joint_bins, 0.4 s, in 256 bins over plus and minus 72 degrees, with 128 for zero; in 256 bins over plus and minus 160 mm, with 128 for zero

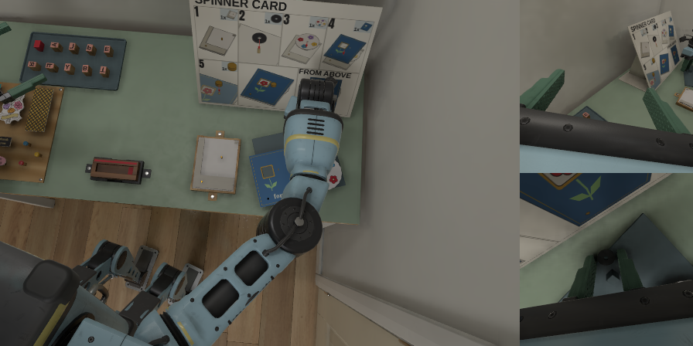R joints 86 31 -79 45 76 -75 -164, 619 -357 18, 1 -1 -100, -3 -100 1, 30. L joints 19 9 16 139 -128 68 -40, 463 235 274, 85 -50 -18, -53 -80 -28, 110. Torso joints 462. Base. Camera 274 -364 946, 20 8 -98, 36 -93 0

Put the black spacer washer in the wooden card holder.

128 128 128 127 128 128 127 63 128 128 128 128 128 128 128 255 128 128 128 128
